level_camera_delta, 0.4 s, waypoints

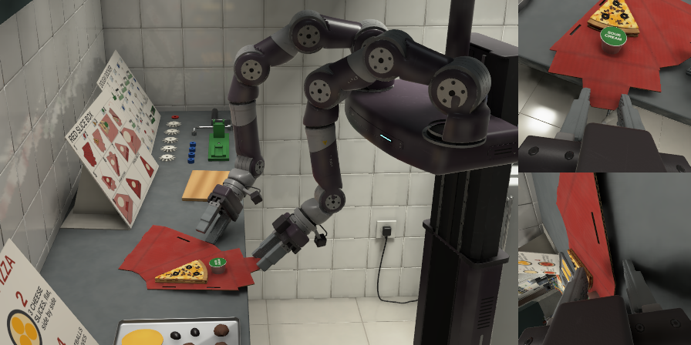R -132 889 1605, -48 58 -66, 35 82 46, 49. L 7 893 1486, -73 66 -18, -24 0 97, 39. Base. Camera 1824, 0 41 91, 100 0 0

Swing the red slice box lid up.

R494503494499500500501 L498500499500500500490 B500500500
